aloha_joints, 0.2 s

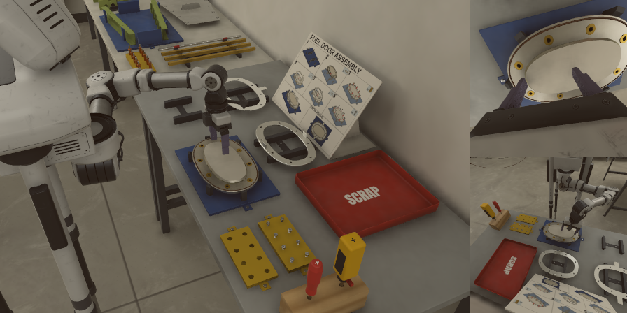R joints -81 90 78 119 78 96 -40, 629 127 926, 0 -12 -99, -1 -99 12, 90. Torso joints 588. Base. Camera 190 -951 1788, 33 71 -62, 91 -41 1
[-1.408, 1.579, 1.357, 2.082, 1.368, 1.674, -0.692, 0.82, 0.588, 0.000, 0.000, 0.000]

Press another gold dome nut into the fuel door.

[-1.497, 1.564, 1.350, 2.192, 1.353, 1.672, -0.714, 0.82, 0.588, 0.000, 0.000, 0.000]
